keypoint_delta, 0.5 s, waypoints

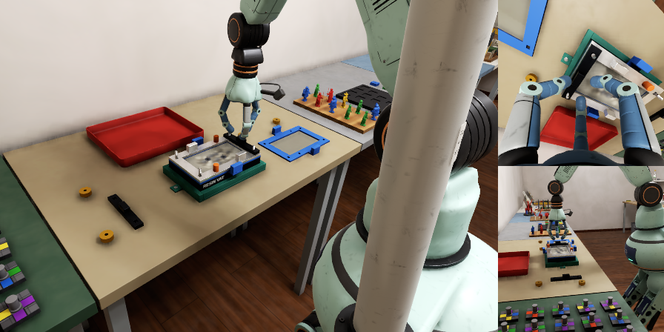R 10 411 791, 0 100 0, -71 0 -70, 34, tips 0 -25 146, 21 13 146, -22 13 146. Base. Camera 509, 4 55 83, 100 -8 0

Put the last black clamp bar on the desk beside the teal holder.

R500525500503501504495501498t500500500i500500500m500500500
